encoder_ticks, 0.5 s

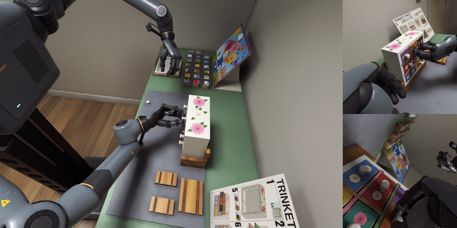R joints 48 37 -89 93 -61 -50 36, 577 52 196, 99 -10 0, 10 99 0, 6, tips 16 34 123, 24 57 124, 6 57 124, -14 43 57. L joints 69 96 -83 105 142 -47 -34, 501 303 240, -27 -32 -91, -76 65 0, 25, tips 17 -26 123, 25 -67 125, 6 -67 124, -13 -40 66. Torso joints 746. Base. Camera 546 -357 719, -1 64 -77, 100 4 2
2590,2468,1036,3108,1350,1475,2455,6,16,34,123,24,57,124,6,57,124,-14,43,57,2828,3139,1108,3242,3668,1510,1661,25,17,-26,123,25,-67,125,6,-67,124,-13,-40,66,746,0,0,2048

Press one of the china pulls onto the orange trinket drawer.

2588,2469,1036,3110,1349,1474,2453,0,21,66,108,23,40,117,6,43,116,-13,43,57,2828,3139,1108,3242,3668,1510,1661,25,17,-26,123,25,-67,125,6,-67,124,-13,-40,66,746,0,0,2048
